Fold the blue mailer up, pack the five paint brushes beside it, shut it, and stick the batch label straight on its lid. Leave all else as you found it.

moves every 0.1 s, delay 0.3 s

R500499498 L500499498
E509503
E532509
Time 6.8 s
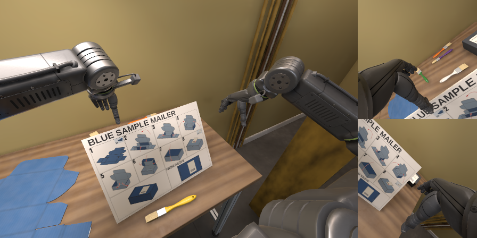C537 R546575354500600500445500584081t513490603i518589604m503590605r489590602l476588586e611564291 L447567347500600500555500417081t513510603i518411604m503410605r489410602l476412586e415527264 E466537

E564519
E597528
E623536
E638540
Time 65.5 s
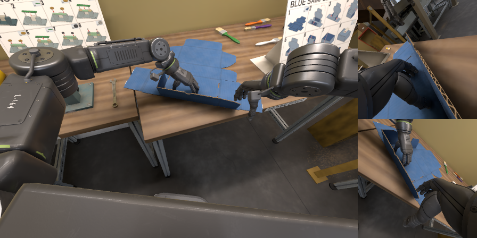C557 R548588318503599487484513598072t513497604i518582605m503582605r490582602l477581589e617528267 L505613354501600501402501519070t512503604i518420605m503420605r490419602l477421590e425556317 E506557

R500502500 Lt505496501
R501518498
R502535497500501500500
R503539507502503501500e498515511 Lt505496501m501497502
R503530520504505501500 Ll500498499
R502518534508508501500
R500517543508509501500m500508501
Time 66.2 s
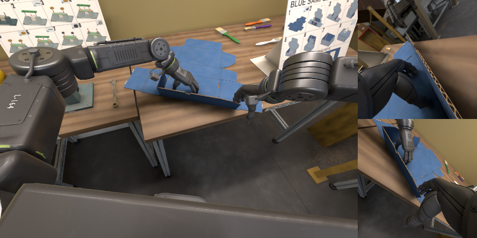C557 R549593318503599487484514598072t513497604i518582605m503582605r490582602l477581589e618530267 L505613354502600501402501519070t512502604i517419605m503420605r490419602l477421590e425556316 E506557

R491518548506508501500m502510501r500503500 Lm502495502
R480515547503505501500t499503500i499498500m503497501r500498500l500498501 Lt500496500
R469503535t499506500i500495500m501496500r500496500l500495502e469496537 Lt497496500m501493501
R462499521e466494535 Lt495496500
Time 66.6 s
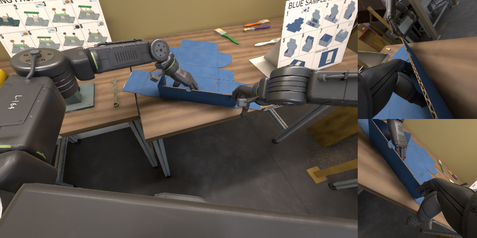C557 R550599328501600498493503600071t513497604i518581605m501579604r489581602l477581589e616533274 L505613355502600501402502518069t516502605i517419605m503421606r490419602l477421590e425557319 E506557

R468499511501500500500t500505500i501497500m500495500r500495500l500496501 Lt493496500
R478500505t500504501i500499500m500498500r500496500 Lt493497500m499493501
R488500502t501515500i500493500m500495500 Lt492497500m499493501
R492500500t502526497i500487499m500493499 Lt491497500m498493501
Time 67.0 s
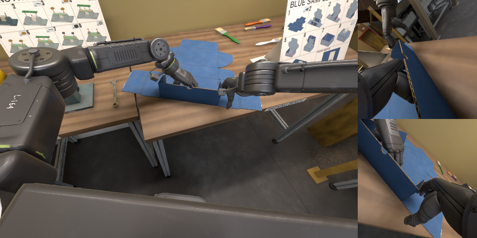C557 R541602340500600500497500600062t512502604i517576606m504577605r489578602l477577591e606533285 L505613354502600500402502518069t519502604i517419605m505421606r490419602l477421590e425556317 E506557

R493500500t502526495i500487499m500493499r500499500 Lt492498500
R493500501t499494500i501500500m500499500r500498500l500497501 Lm497493501
R494500502t499487501i501501500m500496500r500493500l500490501
R494500502m500491500r500488500l500486500
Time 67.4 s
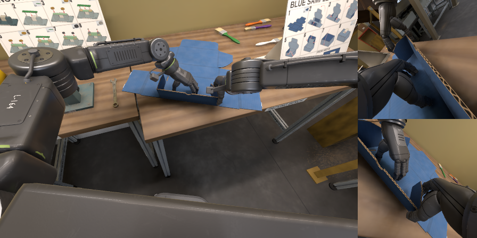C557 R535602341500600501497499600043t513515605i517570605m504572605r489575602l477575591e601533290 L505613354502600500402502518068t514501604i517419605m505420605r490419602l477420590e425556317 E506557

R495501502m500488500r500488500 L500509500500500502500t496499500m497492501
R495501503m500488500r500488500l500490500 Lt497500501
R496501503t501513499i500494500m500501500r500497500l500501500 Lm497492501
R496500503t502527495i500487499m500501499l500502500
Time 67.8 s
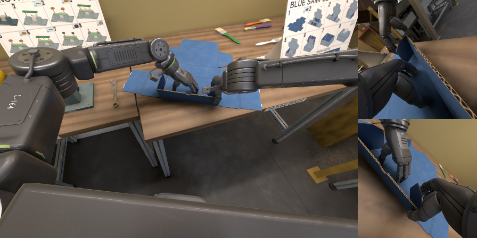C557 R532602341500600501497499600042t512511604i518567605m504563605r489566602l477564592e599533292 L505613354502600500402502519068t511500604i517419605m504420605r490419602l477420590e425556317 E506557

R496500503t502525495 Lt498501499m497491500
R495500503t501513497i500489498m500496499r500499500l500499500 Lt500501500i500502501m499497501
R495500504t500506499i500490498m500494500r500493500l500493500 Lt501495501i500505501m499501500
R495500504r500492500 Lt502488501i500508501m500503500
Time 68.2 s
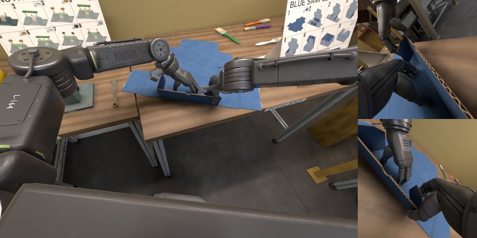C557 R530602342500600501497499600023t513524603i518560605m504559605r489560602l477562592e598533293 L505613354501600500402501519068t511500606i517419605m504420605r490419602l477420590e425556317 E506557

R495500503t500505499m500496500l500494500
R495501503t501508498i500496499m500496499r500496500l500496500 Lt501486501i500506501
R495501503t501510497r500497500l500496500 Lt501487501
R495501503t502513496i500495499m500497499 Lt501489501i500505501
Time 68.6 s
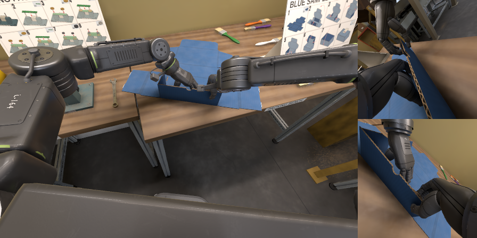C557 R529602343500600501497499600011t512529602i518551603m504554604r489554602l477556592e596533294 L505613354501600500402501519067t512501605i517422606m504421605r490419602l477420590e425556317 E506557

R495500503t503516494i499493498m500497499
R495500503t504519492i499490497m500496499 Lt501488501i500506500
R495500502t505522490i500488495m500496499
Rt505523488i500485494m500497499
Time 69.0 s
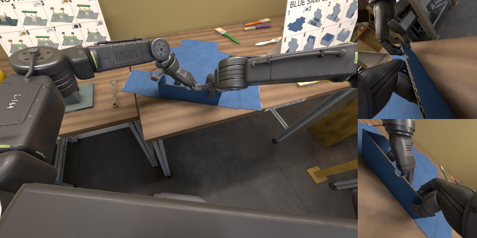C557 R527602344500600501497499600007t511531602i518551604m504550603r489551602l476552592e595533295 L505613354501600500402501519067t512501605i518422606m504421605r490419602l477420590e425556317 E506557

R496500500t505524487i500485493 Lt501489501i500505501
Rt506527486i500482492m500494498r500496500l500497500 Lt501491501i500503501m499500501
R496500499i500481492m500493498 Lt501494501i500502501
Rl500497500 Li500501500
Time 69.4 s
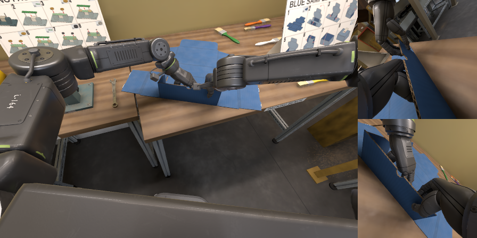C557 R527602344500600501498500600004t511532602i517550604m504547603r489550602l476551592e594533295 L504613354501600500402500519066t512501605i518422606m504422605r490419602l477420590e424556317 E506557

Rt503529484m500497499 Lt500495500
hold
hold
Lt501496500i500499500m499498500
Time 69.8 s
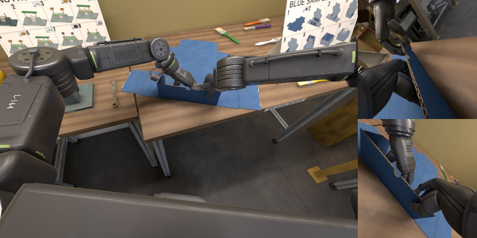C557 R527602344500600501498499600003t514530603i523549604m503544602r489547602l476548592e594533295 L504613354501600500402501519065t512501605i518424606m504423605r490419602l477420590e424556317 E506557

Lt501497500i500498500
Lt501498500m499497500
Li500498500
Lt500499501i500497500
Rt502518493i495489496m500499499
R495501501t500502500i499499500m500499500 Lt501500500
R495501502t500499500i501501500m500501500r500501500l500501500
Rt501499500i502502500m500502500r500502500l500502500 Lt501496500i500499499m500501500
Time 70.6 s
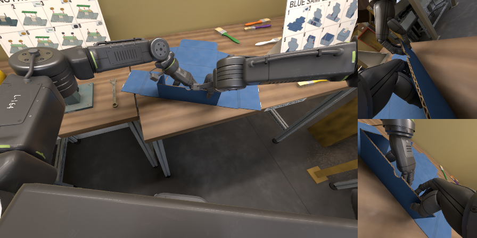C557 R527602344500600501498499600004t514530603i523549604m503544602r489546602l476548592e594533295 L504613354501600500402501519066t512501605i518423606m503421605r490419602l477420590e424556317 E506557

R498501502t501500499i502502500m500503500r500503500l500503500
R499500502t501499499i501502500m500503500r500504500l500504500 Lt500498501i500499500m500501501
Rt500494500i500508501m500510502r500510500l499511500 Lt500499500
R499500502t500493500i496510500m500510502r500510500l500508500 Li500498500
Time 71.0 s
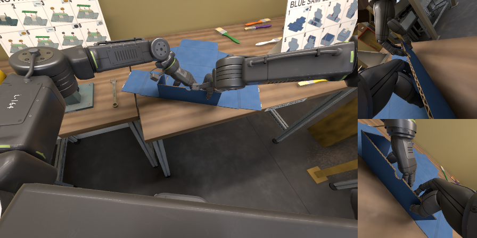C557 R526602344500600501498499600009t513527604i523551605m503545602r489547602l476549592e594533295 L505613354501600500402501519067t512500605i518422606m503420605r490419602l477420590e425556317 E506557

R501500502i495509500m500509502l501507500 Lt501500500
R504499501t499490500i494513499m500510501r500509500l501509500
R507498501t499487500i495515499m500511501r500510500l501511500e505497496 Lt500501500
R509498501t499488500i496512499e506496495 Lm500500501
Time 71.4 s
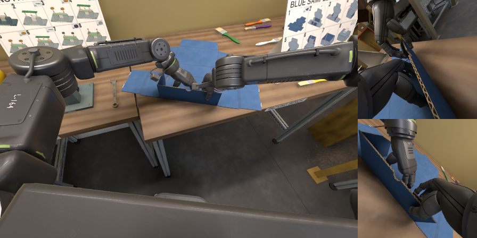C557 R526602344500600501497499600022t513521604i522558605m503554604r489556602l476558592e594534295 L505613354501600500402501519067t512500605i518422606m503419605r490419602l477420590e425556317 E506557

R509498501t500495500i500502500m500505500
R509498501t500502500i502496501
R510497501t500499500i502500501m500506500r500506500l500506500
R513495501t500497500i501503501m500507500l500504500
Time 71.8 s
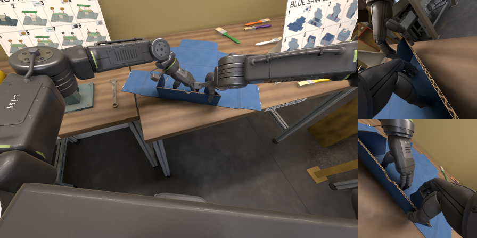C557 R528602345500600501497499600051t512507604i515575604m503566605r489567602l477569592e596533294 L505613354501600501402501519068t512501605i518421605m503420604r490419602l477420590e425556317 E506557

R517491501
R520487500l500501500
R520479499
R517468499t499500501e513484482
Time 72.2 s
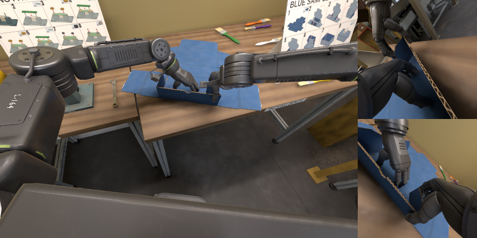C557 R532600345500600501497499600056t513505604i517575605m503572605r489573602l477574592e599532291 L505613354501600501402500519068t512501605i518421605m503420604r490419602l477420590e425556317 E506557

R516465505501494500500 L498504502499499501500t501493501i499507501m500505501r500505500l500503501
R520475518504483501500t500501500i500498500 L498494506499496501500t501479500i499513500m500508500
R525488530506472502500 L497488511500489501500t502465497i499520499m500512500
R530496537507466503500 L497488515500478500500t502463494i500520498m500513499e492484498
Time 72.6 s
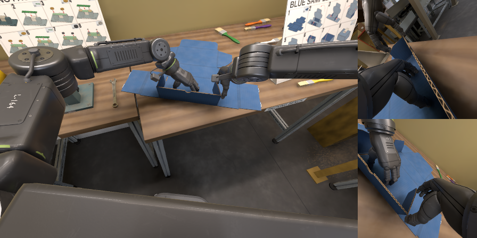C557 R538594345500600501497499600059t513503604i517576605m503574605r489574602l477575592e603530286 L505613354501600501402501519068t512501605i518421605m503420604r490419602l477420590e425556317 E506557

R530500539509464502500t500501500 L495490516500468500500t499513500i500492500m500497501
R528505541511467500500 L494494516500463500500m500493501
R520506532509477499500 L495497512501472500500t499528502
L497499507501485499500
